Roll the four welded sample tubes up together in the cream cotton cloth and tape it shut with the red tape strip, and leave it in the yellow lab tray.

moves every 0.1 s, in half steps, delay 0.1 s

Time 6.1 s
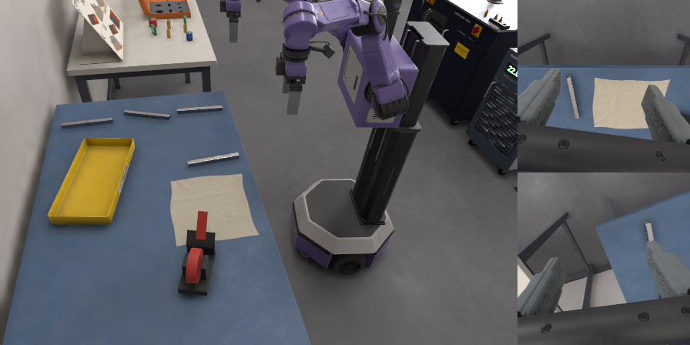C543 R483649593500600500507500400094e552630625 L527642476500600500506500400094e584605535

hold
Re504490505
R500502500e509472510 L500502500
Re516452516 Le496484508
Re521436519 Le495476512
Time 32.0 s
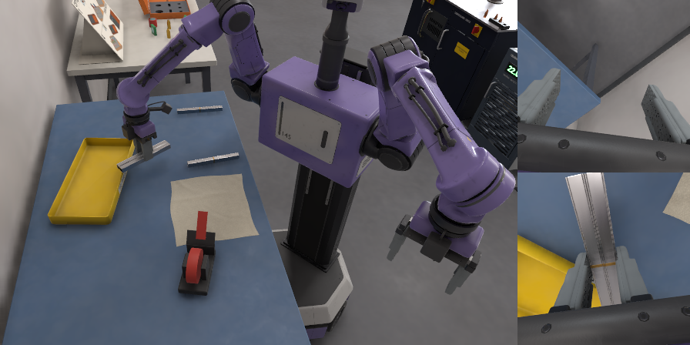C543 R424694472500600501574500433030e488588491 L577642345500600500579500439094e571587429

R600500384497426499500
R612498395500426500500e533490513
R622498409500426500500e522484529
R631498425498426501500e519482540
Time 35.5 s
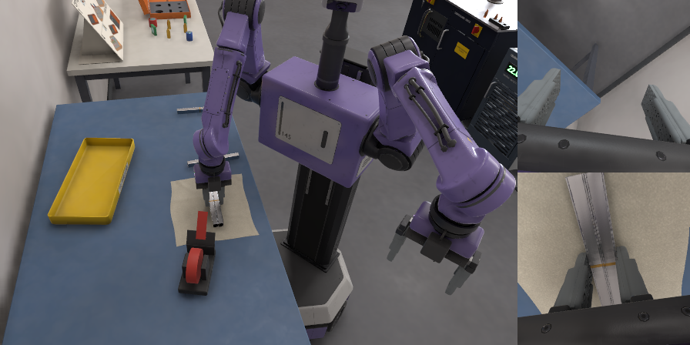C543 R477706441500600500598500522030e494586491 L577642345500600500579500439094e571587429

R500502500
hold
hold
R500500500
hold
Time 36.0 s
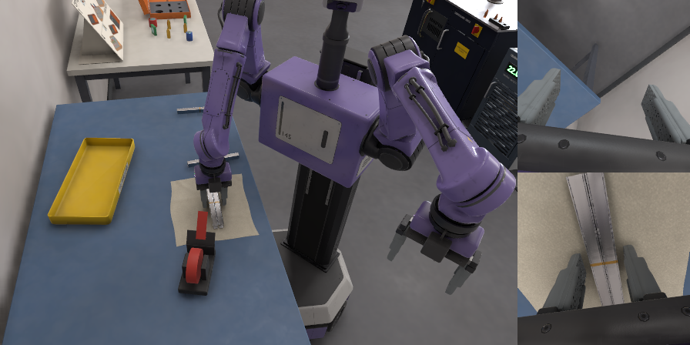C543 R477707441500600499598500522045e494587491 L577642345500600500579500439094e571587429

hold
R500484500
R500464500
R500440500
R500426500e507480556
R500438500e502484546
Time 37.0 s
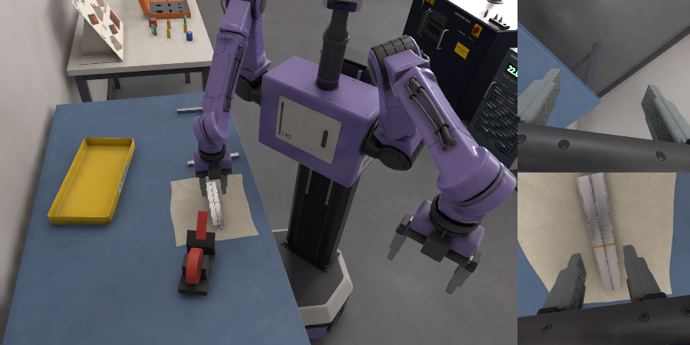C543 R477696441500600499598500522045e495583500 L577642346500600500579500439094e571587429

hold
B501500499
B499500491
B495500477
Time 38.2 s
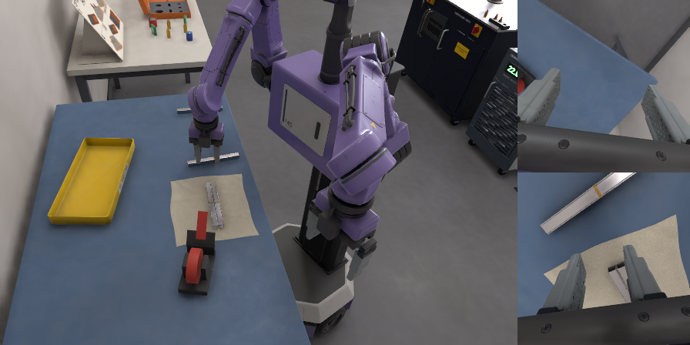C543 R470695475500600499600500491045e505583526 L536642354500600500557500418094e556587435

B492500461
L501502497 B495500477
R501500496
R501500496 L505502496
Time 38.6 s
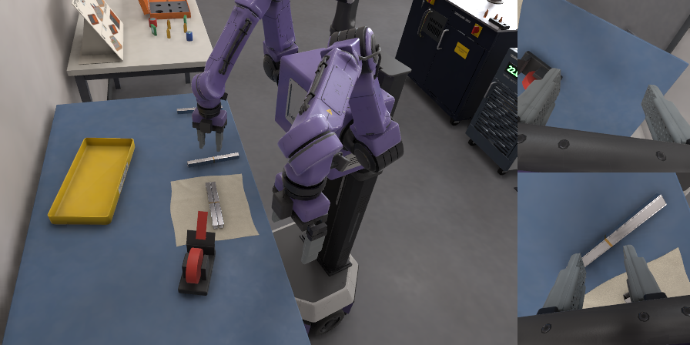C543 R471695490500600499598500479045e512583535 L521642361500600500547500411094e551587439

L503500497
hold
hold
hold
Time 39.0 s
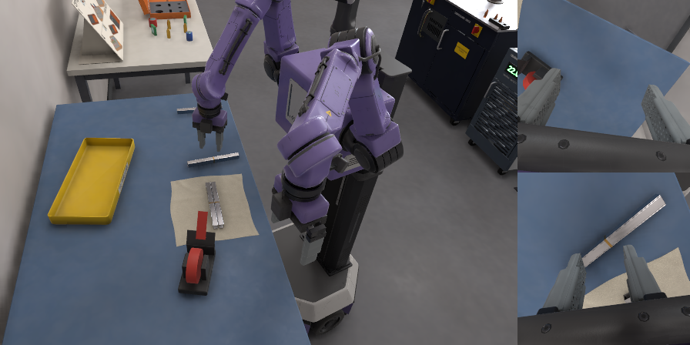C543 R471695489500600499598500479045e512583535 L521642361500600500546500411094e551587439

hold
R495500525500518500500e482498531
R487500552500536500500e461496569
R478500591500552500500e432504629
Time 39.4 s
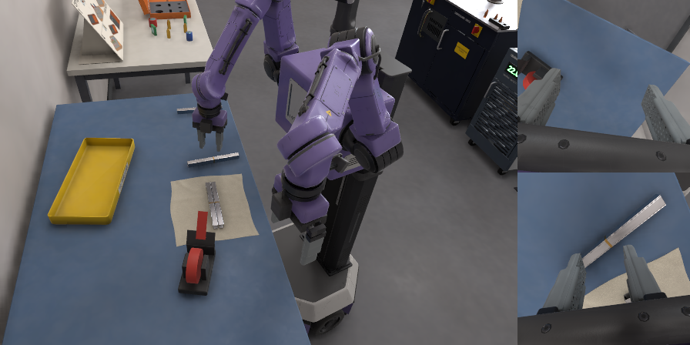C543 R471695490500600500597500478045e512583536 L521642361500600500546500411094e551587439

R472502618500556500500e408526686
R472504622500552500500e396560722
R472504616500548500500e399600738
R474504605502542499500e405648738
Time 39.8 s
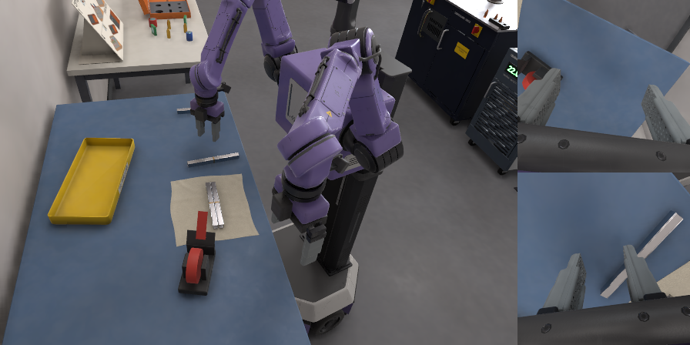C543 R467695505500600499588499452045e500585560 L521642361500600500546500411094e551587439

R474504596503540501500e421698727
R473504593503540501500
R473504593503540503500
R473504594503540503500
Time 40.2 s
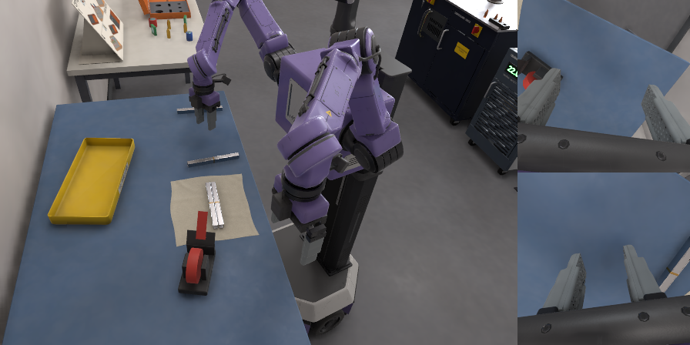C543 R464695520501600499575498434045e486611596 L521642361500600500546500411094e552587439

R472504597503540503500e521796579
R471504601503540503500e547750544
R469506613503546501500e571684526
R466506630504552501500e593618529
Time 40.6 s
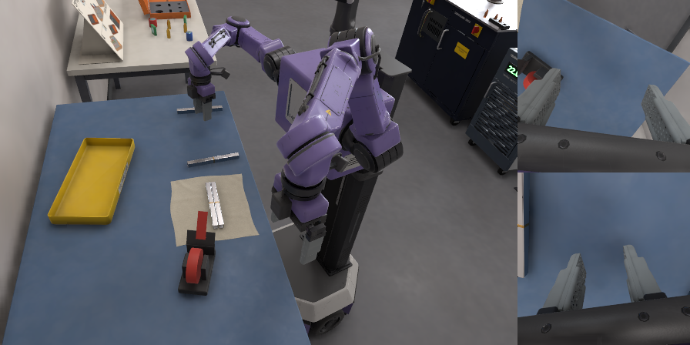C543 R460696534501600498560498420045e487657613 L521642361500600500546500411094e552587439

R468504632504558501500e593566527
R474502617504560501500e579530523
R483500585504550501500
R490500549504532499500
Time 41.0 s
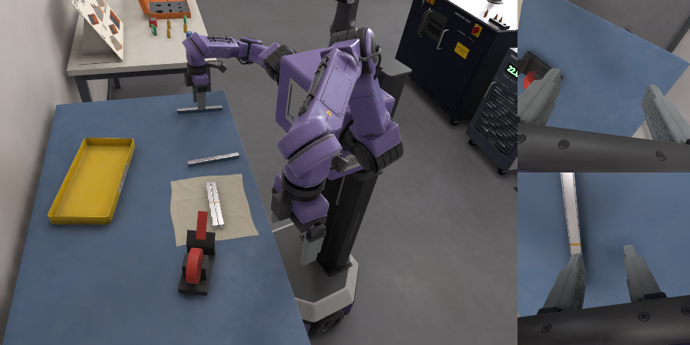C543 R455697553500600498535498406045e500673617 L521642361500600500546500411094e552587439

R495500523504516499500
hold
hold
hold
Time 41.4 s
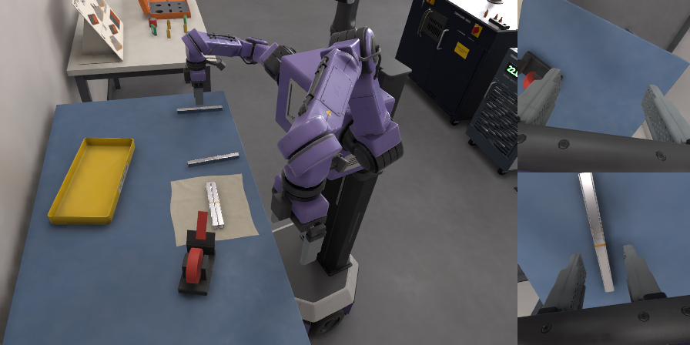C543 R453697559500600500522500402045e504673618 L521642361500600500546500411094e551587439

R501502502
R503524503e513508502
R504548505e523520501
R504564505e529532497
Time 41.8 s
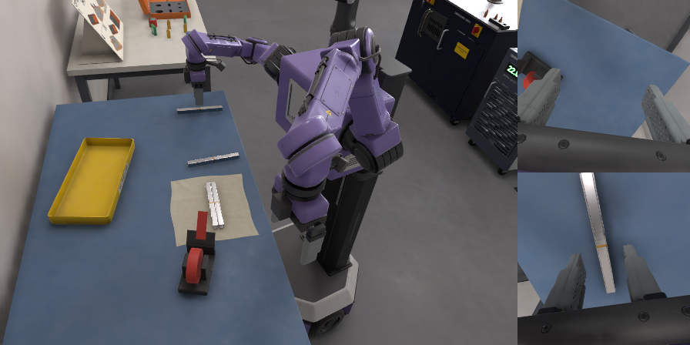C543 R453698559500600500522500402045e504673618 L521642361500600500546500411094e551587439

R501564504
R501552502
R500536500500500500460
R500520500500502500460
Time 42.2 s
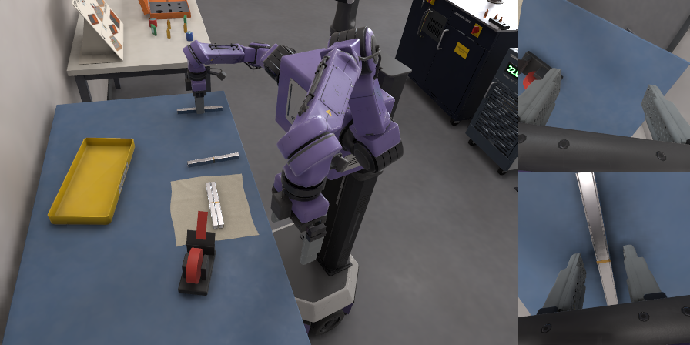C543 R454708560500600500522500402045e508678618 L521642361500600500546500411094e552587439

R500506500501502502460
R500500500500500500485
hold
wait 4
R500480500
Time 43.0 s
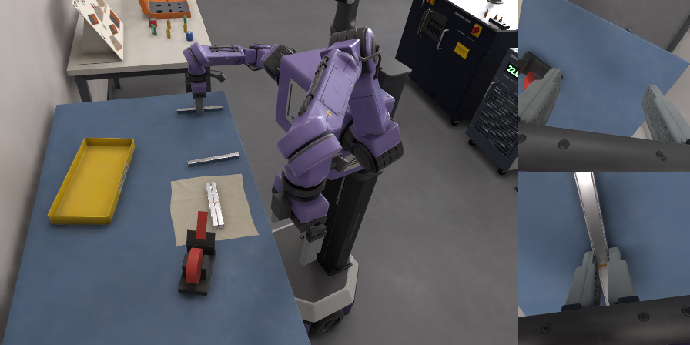C543 R454709560500600500521500402015e509679617 L521642361500600500546500411094e551587439

R502460493
R508444460
R518442419500498500500
R527454380500494500500
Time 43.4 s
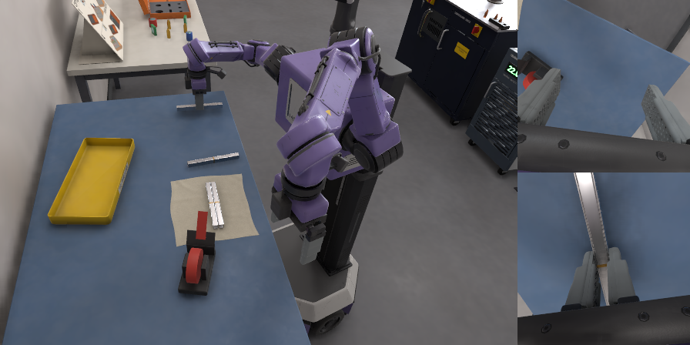C543 R454703557500600500521500402015e507675618 L521642361500600500546500411094e551587439

R531470358
R534482349498492501500
R535488346498494501500
R535490344498494501500
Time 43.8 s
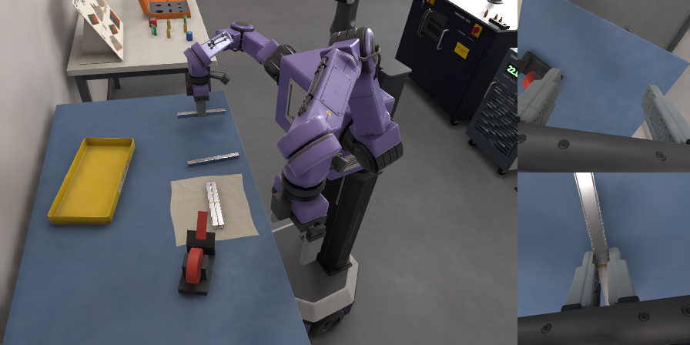C543 R459698536500600501524501403015e490657615 L521642361500600500546500411094e551587439

R535492344498494501500
R534492342496492501500
R535492344496492499500
R530492364496492499500
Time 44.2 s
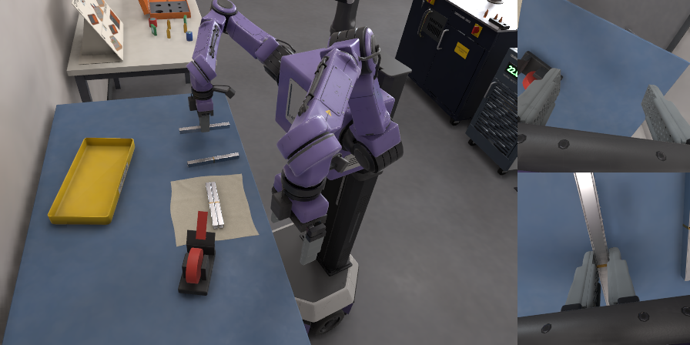C543 R464697510500600502528502404015e470627591 L521642361500600500546500411094e551587439

R525494393496492499500
R517496434
R510498465
hold
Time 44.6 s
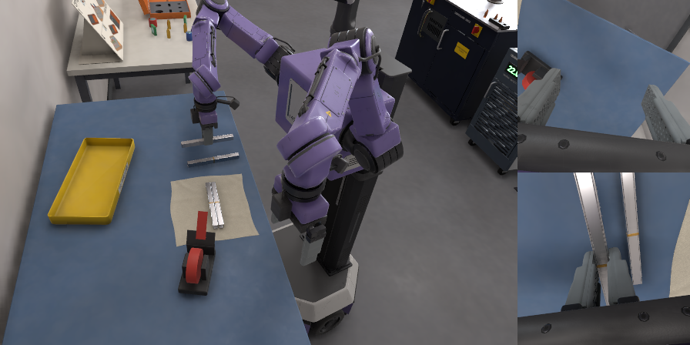C543 R468696497500600501531501405015e466621579 L521642360500600500546500411094e551587439

hold
hold
hold
R508522498
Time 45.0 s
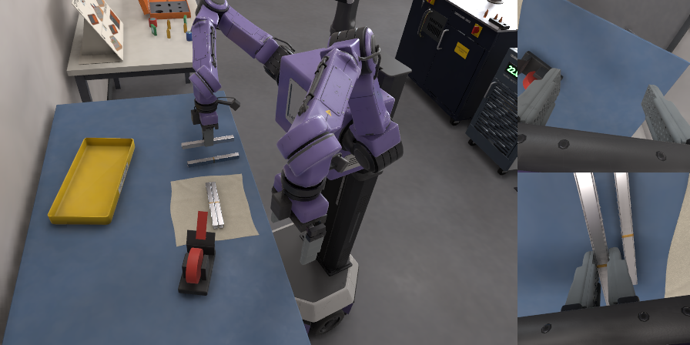C543 R468696496500600500532500405015e466620577 L521642361500600500546500411094e552587439

R514546498e486516483
R516564497e482522483
R512564498e481524487
R506550500
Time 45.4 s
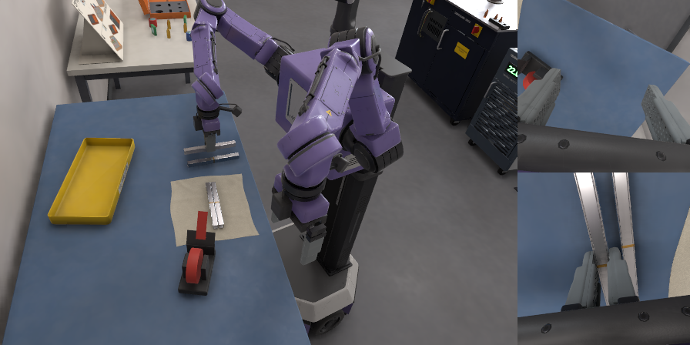C543 R470703496500600500531500405015e465622575 L521642361500600500546500411094e552587439

R504532501
R503518501
R502510499500502500510
R500504500500502500506
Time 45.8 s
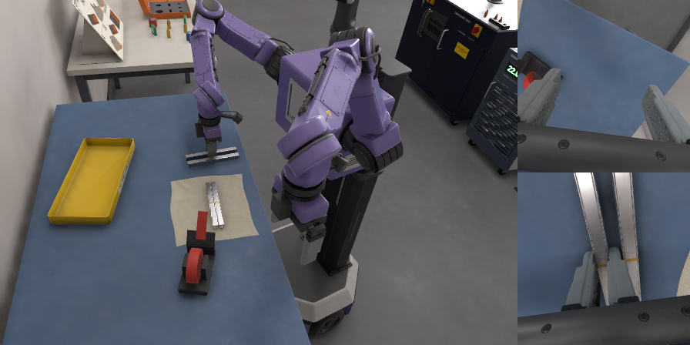C543 R470708496500600500532500405015e463624574 L521642361500600500546500411094e551587439

hold
hold
R500496500
R500482500
R500468500
